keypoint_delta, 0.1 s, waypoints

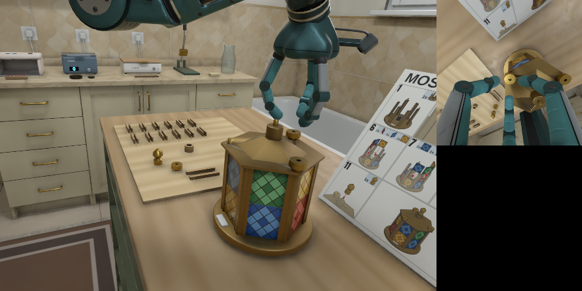R 141 135 481, 1 100 0, -64 1 -77, 39, tips 0 -28 152, 24 14 152, -24 14 152. Base. Camera 324, 3 39 92, 100 -7 0

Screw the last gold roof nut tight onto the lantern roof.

R437506533501499503496499495t500499500i501501500m499501500 B500500500
